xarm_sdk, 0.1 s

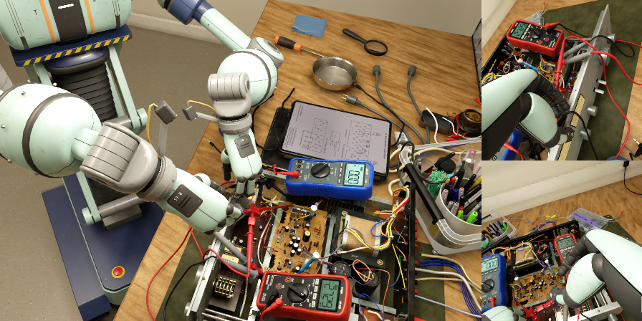R 714 93 314, -32 59 -74, 94 28 -19, 12, tips 15 28 124, 15 65 125, 6 43 74, -10 40 66. L 582 178 156, -21 -5 -98, -98 -5 21, 25, tips 15 -28 124, 25 -70 126, 6 -66 125, -10 -40 66. Camera 1066 -112 879, -55 35 -75, 49 87 5
right.set_servo_cartesian([713.6, 92.7, 313.6, -165.8, -40.0, 97.4])
right.set_gripper_position(103)
right.move_thumb(15.1, 27.7, 124.1)
right.move_index(15.1, 65.5, 125.4)
right.move_middle(6.0, 43.2, 73.9)
right.move_ring(-9.9, 40.5, 65.7)
left.set_servo_cartesian([582.0, 178.2, 156.0, 168.0, -2.0, -86.8])
left.set_gripper_position(221)
left.move_thumb(15.0, -28.0, 123.9)
left.move_index(24.5, -70.2, 126.4)
left.move_middle(5.9, -65.7, 124.9)
left.move_ring(-9.8, -40.2, 65.7)

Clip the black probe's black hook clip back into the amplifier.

right.set_servo_cartesian([713.7, 92.8, 313.3, -165.8, -40.0, 97.3])
right.set_gripper_position(98)
right.move_thumb(15.2, 27.5, 124.1)
right.move_index(15.2, 65.2, 125.4)
right.move_middle(5.8, 42.9, 73.7)
right.move_ring(-9.9, 40.5, 65.8)
left.set_servo_cartesian([582.0, 184.5, 154.5, 170.1, -10.0, -83.5])
left.set_gripper_position(202)
left.move_thumb(15.2, -27.9, 123.9)
left.move_index(23.7, -65.7, 125.5)
left.move_middle(6.1, -65.7, 125.4)
left.move_ring(-9.9, -40.6, 65.8)
